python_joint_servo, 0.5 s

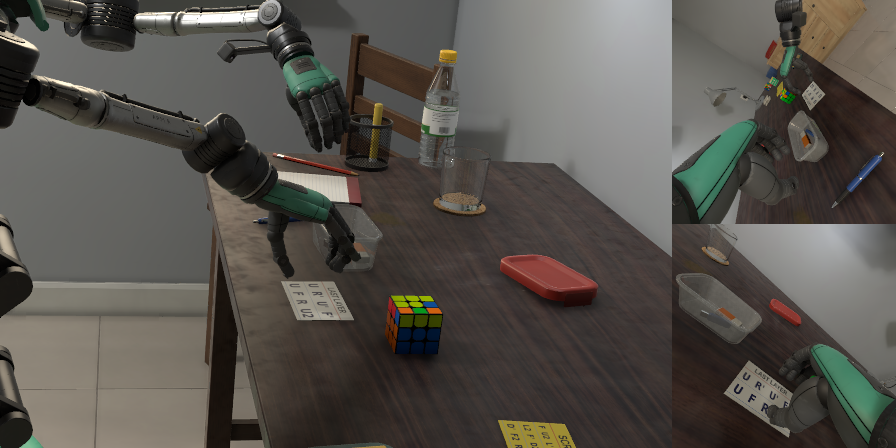R joints 74 100 -82 125 35 -36 64, 489 -402 806, 21 -3 -98, 97 -11 21, 45, tips 15 16 124, 21 76 126, 4 77 125, -13 78 121, -28 100 105. L joints 87 14 -68 69 97 -56 -60, 607 -116 891, 27 -25 -93, 16 96 -21, 32, tips 15 -23 125, 21 -70 125, 4 -70 125, -12 -71 122, -28 -73 109. Torso joints 167. Camera -55 -1638 1343, 40 85 -33, 92 -39 9
right.servo_j([1.293, 1.740, -1.436, 2.186, 0.608, -0.633, 1.121])
right.gripper.move(0.045)
right.move_thumb(0.015, 0.016, 0.124)
right.move_index(0.021, 0.076, 0.126)
right.move_middle(0.004, 0.077, 0.125)
right.move_ring(-0.013, 0.078, 0.121)
right.move_little(-0.028, 0.100, 0.105)
left.servo_j([1.513, 0.239, -1.185, 1.206, 1.700, -0.984, -1.043])
left.gripper.move(0.032)
left.move_thumb(0.015, -0.023, 0.125)
left.move_index(0.021, -0.070, 0.125)
left.move_middle(0.004, -0.070, 0.125)
left.move_ring(-0.012, -0.071, 0.122)
left.move_little(-0.028, -0.073, 0.109)
torso.move(0.167)

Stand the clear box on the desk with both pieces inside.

right.servo_j([1.341, 1.603, -1.291, 2.012, 0.878, -0.727, 0.864])
right.move_little(-0.028, 0.093, 0.108)
left.servo_j([1.522, 0.269, -1.172, 1.236, 1.703, -1.007, -1.034])
left.move_index(0.021, -0.071, 0.125)
left.move_ring(-0.012, -0.070, 0.122)
left.move_little(-0.027, -0.073, 0.109)
